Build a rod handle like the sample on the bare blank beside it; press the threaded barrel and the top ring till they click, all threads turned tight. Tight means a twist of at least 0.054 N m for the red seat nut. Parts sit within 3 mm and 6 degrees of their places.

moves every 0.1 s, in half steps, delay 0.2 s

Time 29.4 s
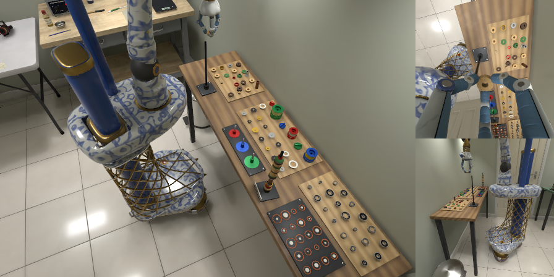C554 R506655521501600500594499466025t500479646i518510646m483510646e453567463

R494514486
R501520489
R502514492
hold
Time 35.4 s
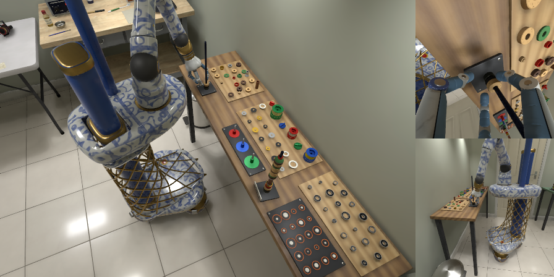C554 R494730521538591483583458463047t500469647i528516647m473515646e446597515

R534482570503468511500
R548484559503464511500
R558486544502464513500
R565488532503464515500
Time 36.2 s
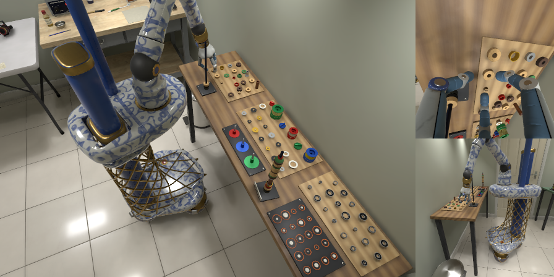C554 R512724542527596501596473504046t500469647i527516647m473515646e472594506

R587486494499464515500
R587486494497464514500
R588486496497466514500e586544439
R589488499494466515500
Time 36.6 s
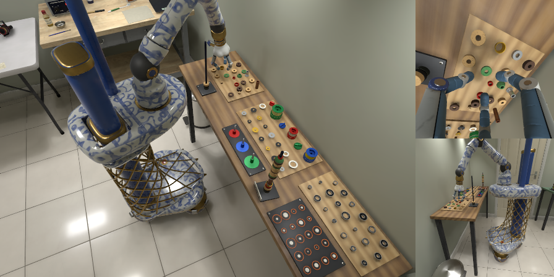C554 R529721541515599504594484530046t500469647i527516647m473515646e493597493

R588488501495466513500
R581492504494468511500
R571502506495472509500
R561512505496478507500
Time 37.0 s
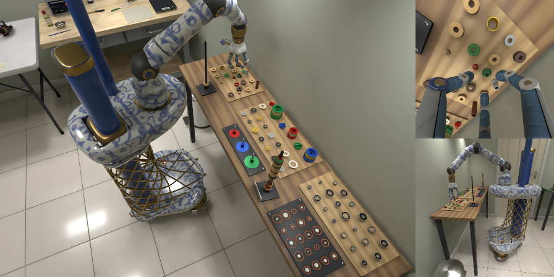C554 R547718541504600503585495552046t500469647i527516647m473515646e509608483

R542522502
R525526500
R513520498
R508512497
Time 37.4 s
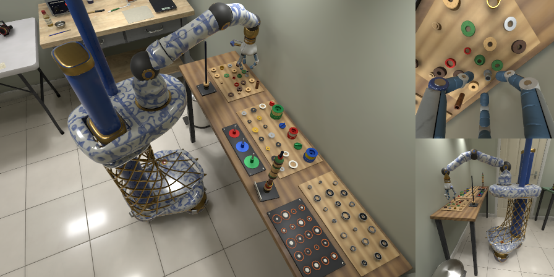C554 R558721541499600500578501563046t500469647i527516647m473515646e515620483

hold
hold
hold
R500514500t500505500i495497500m504498500
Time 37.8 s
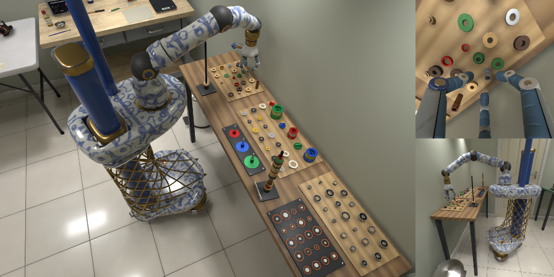C554 R560724541500600500578500562046t500469647i527516647m473515646e516623484

R500528500
R500534500t500505500
R500532500t500502499i497498499
R498526499t500507497i491495496m508495497
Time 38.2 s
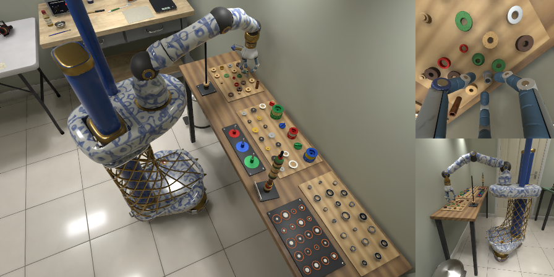C554 R560728541500600500578500562038t500473647i523513647m476514646e516625484

R500516500t500502500i498499500m501499500
R498508499t500505499i494496498m506496498
Rt500497502i504502502m498502502
Rt500497501
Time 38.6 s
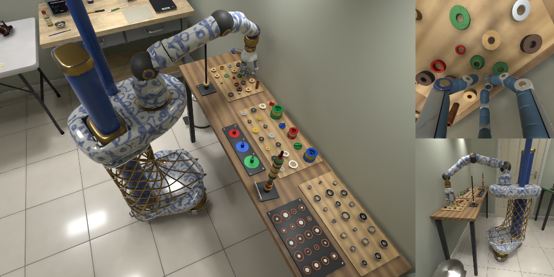C554 R560732541500600500578500562028t500478646i518511645m480511645e517628485

hold
Ri496498501m504497501
Ri496498501m504497501
Ri496498501m504497501
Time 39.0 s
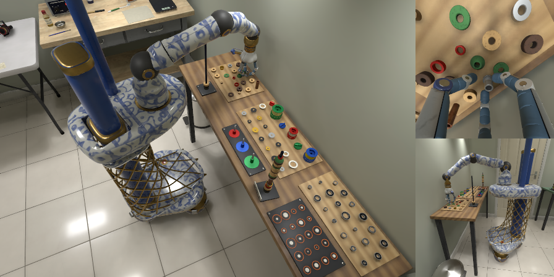C554 R559733541500600500578500562033t500475647i521512647m479513647e517628485

Ri495497500m505497500
Ri495497500m506497500
Ri494497499m506497499
Ri493497499m507496498
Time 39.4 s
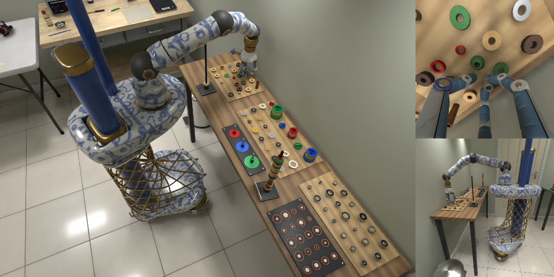C554 R559733541500600500578500562026t500475647i516509648m483509648e517628485

Ri492497498m509496497
Ri491498497m510497496
Ri488498495m512498495
Ri488499495m513500495
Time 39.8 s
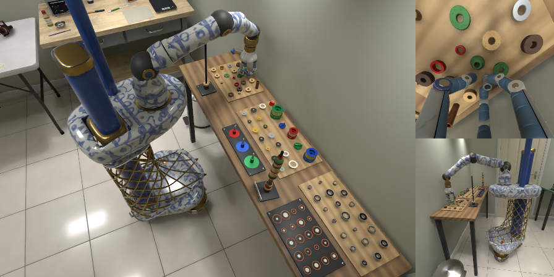C554 R559732541500600500578500562021t500475647i514507649m486506648e517628485

Ri487500495m514501495
hold
R500498500
R500486500
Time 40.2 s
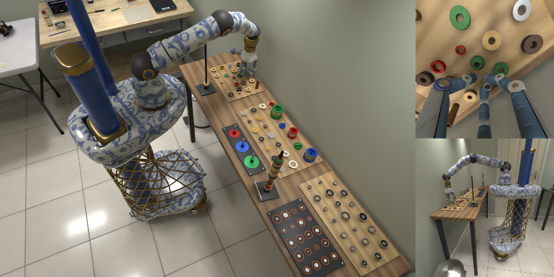C554 R559733541500600500578500562021t500475647i514507648m486507648e517628485

R500470500
R495452497500502500500
R488438496500506500500
R475426491500512500500
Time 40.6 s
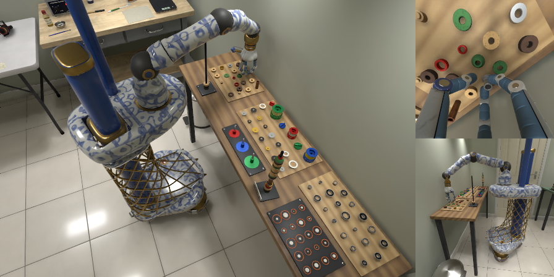C554 R559728541500600500578500562021t500475647i514508649m487507648e517626485

R460418486500518500500e476424472
R448412479497526501500
R440410477497532501500
R435412477499536502500
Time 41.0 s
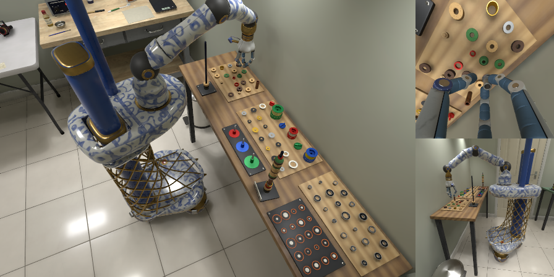C554 R554715539500600501583499556021t500475647i514508649m487508648e513613481

R433412476499536502500
R434412475499538502500
R432414474499540502500
R434412475499540502500
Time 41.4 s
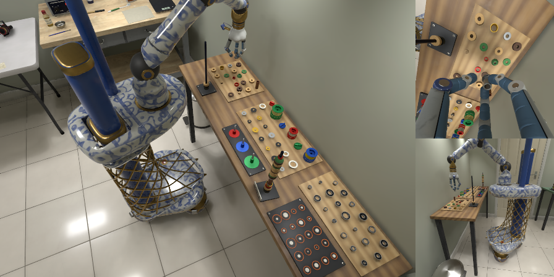C554 R539694534501600500595499531021t500475647i514508649m487508648e501594475

R436412476499538502500
R435410477498538504500
R435410477498538504500
R435410477499538502500
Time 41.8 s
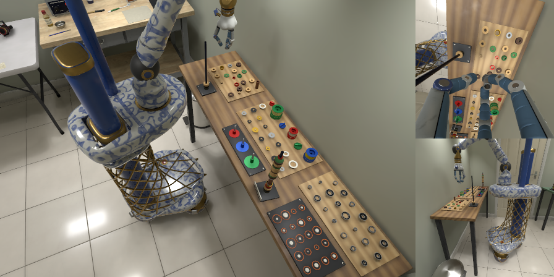C554 R525676529501600500600499503021t500475647i514508648m487508648e485579469

R435410477499536502500
R435414477499534502500
R438422476499532502500
R444440473499530502500
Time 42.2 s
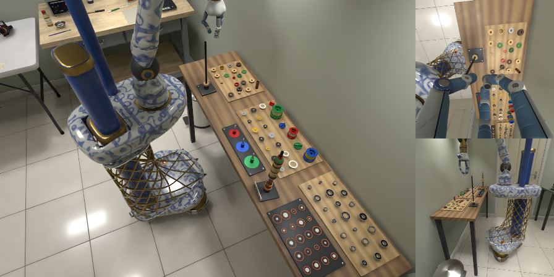C554 R511657524501600500597499477021t500475647i514508649m487508648e467570462

R455460474499524502500
R475492478499514502500
R493516483
R502522488
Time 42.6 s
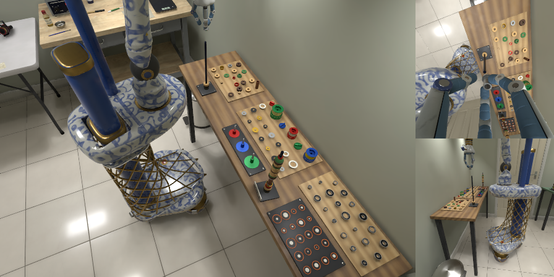C554 R501646519501600500591499458021t500475647i514508649m487508648e452567457

R502514492499500502500
hold
hold
hold
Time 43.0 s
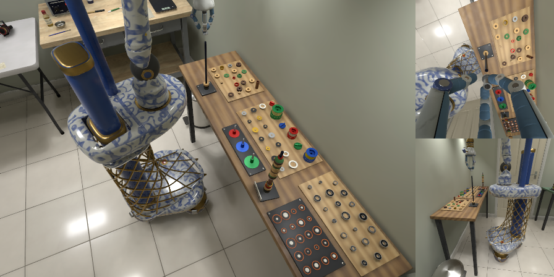C554 R500650516500600500590500457021t500475647i514508649m487508648e450566456

R499516502
R499534502
R498540499
R498536499
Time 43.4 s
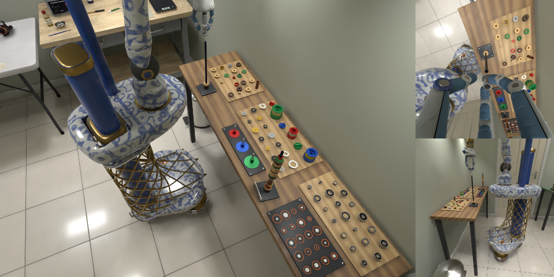C554 R500652516500600500590500457021t500475647i514508649m487508648e451566456

R498526499
R500518500
R500512500
R500510500
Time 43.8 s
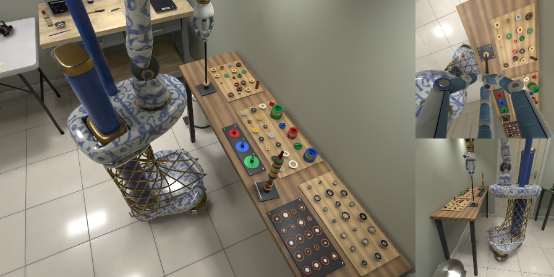C554 R500659516500600500591500458021t500475647i514508649m487508648e453567457

R500506500
hold
hold
R500514500
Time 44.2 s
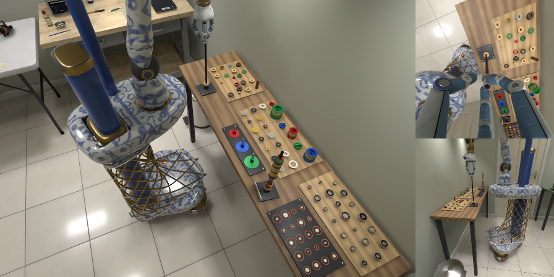C554 R500661516500600500591500458021t500475647i514508649m487508648e454567458

R500528500499500497500
R499538502497500492500
R497540501494500486500
R496538500490500481500
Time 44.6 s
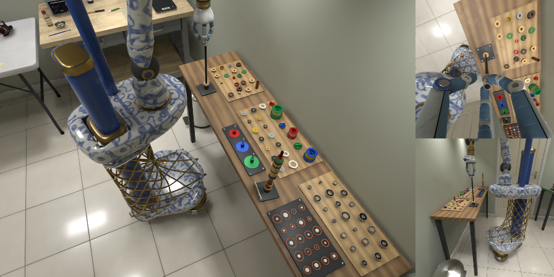C554 R500665516501600499590499457021t500475647i514508649m487508648e455567458

R495534502489500478500
R495532502489500474500
R496534500488500471500
R494542499486500470500e525510529
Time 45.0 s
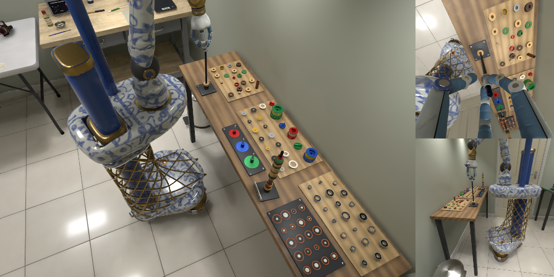C554 R500673517515599492589483458022t500475647i514508649m487508648e457568461

R495554502487500473500
R497576501492500480500
R496596500496500491500
R496606498497500496500
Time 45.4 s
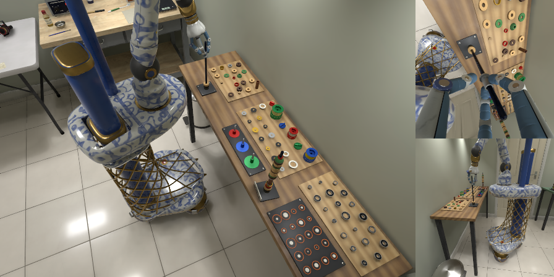C554 R500683517534593484584462460022t500475647i515508649m487509648e462570467

R498606499
R496598498
R497586496e538548556
R499568497
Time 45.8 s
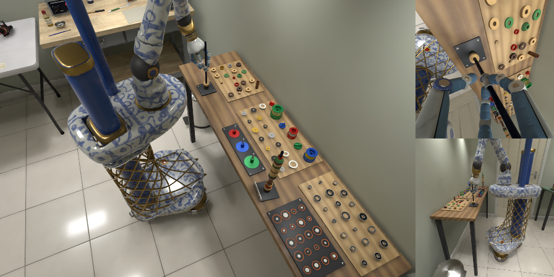C554 R499705517537591482583459461022t500475647i515508649m487509648e473578482

R499550497
R499528497
hold
hold
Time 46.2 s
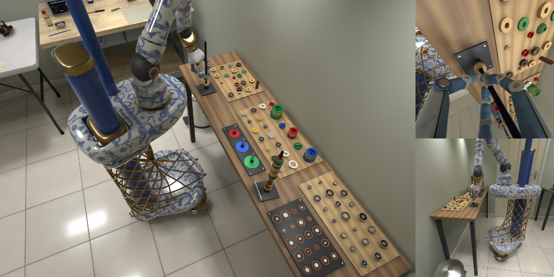C554 R499718517537591483583459461023t500475647i515509649m488510648e479587492

hold
Rt500506501
hold
Rt500506501
Rt500508500
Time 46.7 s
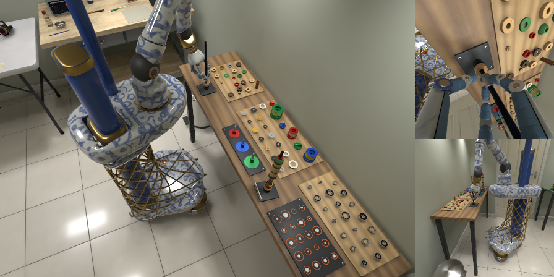C554 R499718517537591483583459461023t500475647i515509649m488510648e480588493

Rt500509499i488498496
Rt500510498
Rt500509497
hold
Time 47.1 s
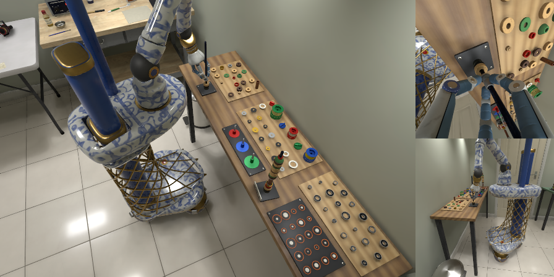C554 R499718517537591483583459461015t500486647i516509649m488510648e480588493

hold
R501508498t500504498m510497495
R501518498501500503500t500506497m509498496
R501526498t500507497m507499497
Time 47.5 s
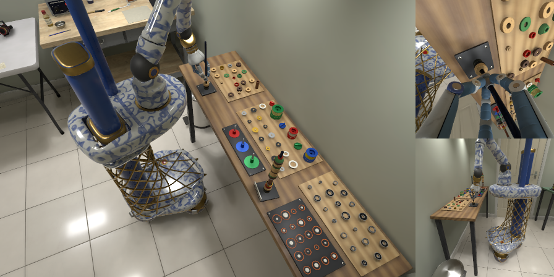C554 R499718517537591483583459461011t500493646i516509650m488510648e480588493

R501530498t500507498
R501530498i487496495
R504532497501500503500t500503500i488495495m506497497
R507534495
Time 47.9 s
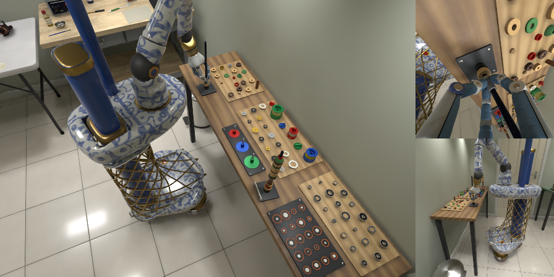C554 R499723517536592483583461461009t500498644i516511650m488511648e481590496

R508534493501500503500
R508528493
R510532494i493496497
R513530493498502504500t500498502m506497498
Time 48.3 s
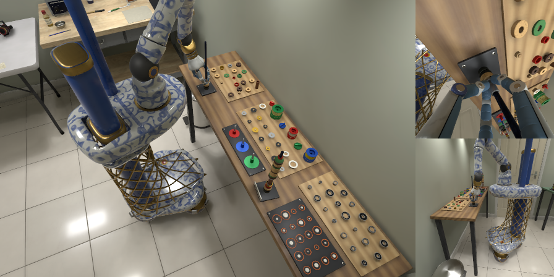C554 R498727518535592485584462461010t500502642i516513649m488512648e482593499

R513530493m504497499
hold
hold
hold
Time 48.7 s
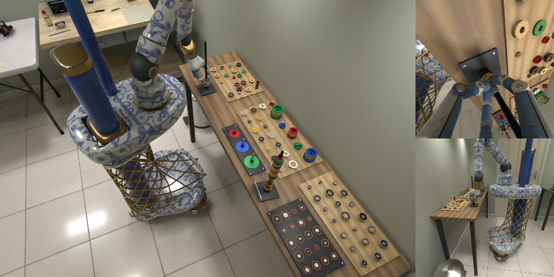C554 R498727518536592484583461461013t500503641i517514649m488513647e482594499

hold
R514530491
R514532491
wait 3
R513524493
R513516493
R513508493
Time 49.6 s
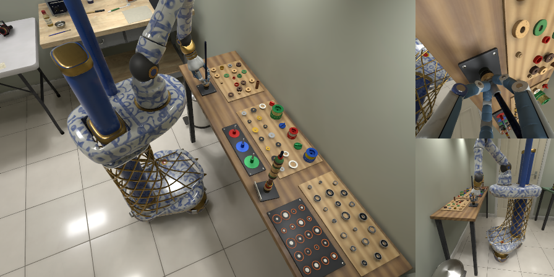C554 R498728518536592484583461461014t500503641i518515649m488513647e482594500

R510500494i494496498
R510496494
R507492495
Rt500501500i495500499m503500500
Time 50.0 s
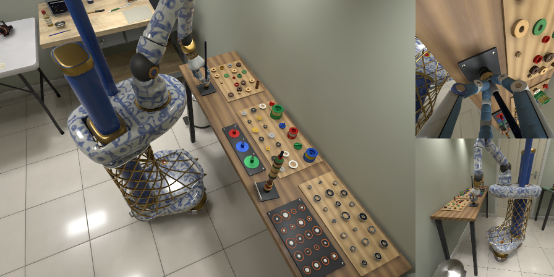C554 R498727517535592484584462461009t500501643i517512649m488511648e482593498

R506498497t500504498m502500500
hold
R505500496500500500500
hold
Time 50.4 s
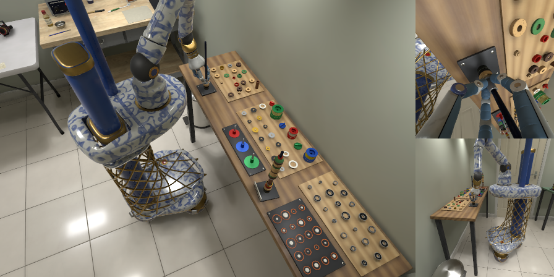C554 R499726517534593484584463461009t500498645i517510649m488510649e482592497

hold
Rt500503498i497500499
R504500497
R504496497
R504494497t500503499
R504492497
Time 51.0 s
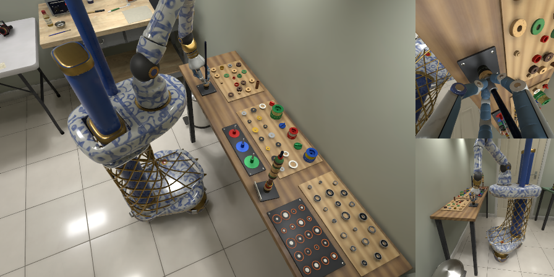C554 R499726517534593484584463461009t500498645i517510650m488509649e482592497

R504492497
hold
R503496499
R503496499
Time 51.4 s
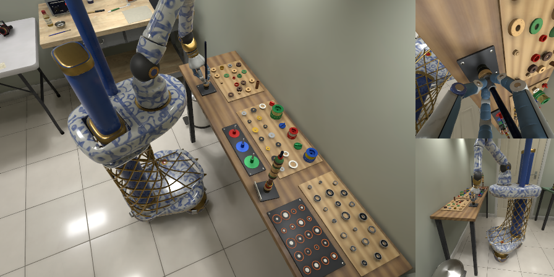C554 R499725517534593484584463461011t500496646i518510650m488509649e482591496

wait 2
Rt500504498i497500499
Rt500493503i505505502m494505503
Rt500471508i523514504m474515505
Rt500442506i535520502m460521503
Rt500437499i541522497m456522498
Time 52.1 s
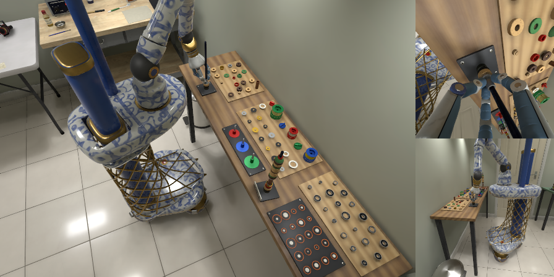C554 R499724517534593484584463461018t500492648i520513651m485512650e482591496

Rt500459495i535519493m463519493
Rt500476493i522512494
Rt500488496
hold
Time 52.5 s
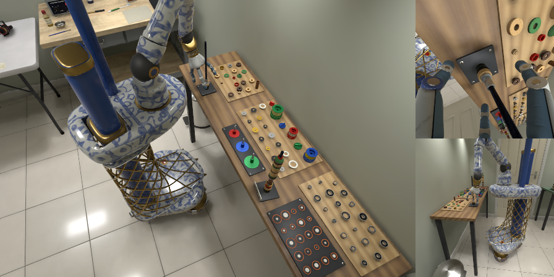C554 R499724517534593484584462461132t500427650i565537649m436537650e481591496

hold
R488498505t500502500i499499500m501500500e503500499
R476494512t500513500i494497500m506497500
R463494523501496503500i490494500m510494500
